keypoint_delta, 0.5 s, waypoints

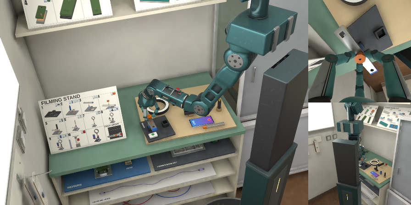R -118 1244 1395, 0 100 0, 70 0 -72, 29, tips 0 -22 153, 21 12 152, -20 12 153. Base. Camera 1375, -4 64 77, 100 7 0

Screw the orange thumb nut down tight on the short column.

R500501500525500491478500507t500511496i489494495m512493495 B500500500
